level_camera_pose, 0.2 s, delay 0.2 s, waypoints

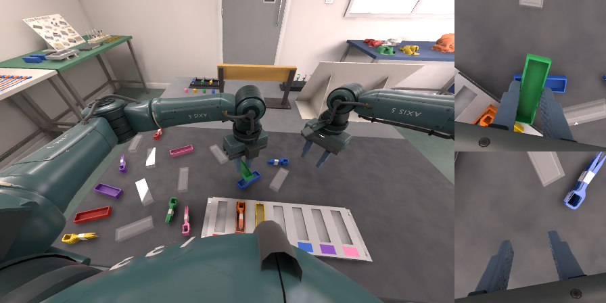R 277 396 353, -1 100 -2, -63 1 78, 44. L 48 387 316, 0 100 1, 91 -1 42, 25. Base. Head 13 46. Camera 468, 0 72 70, 100 0 0
R569599338499600498437501578044 L512597329500600501591499542025 B500500500 E500500

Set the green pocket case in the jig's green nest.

R574599342500600499441500580044 L521597317500600501598499522019
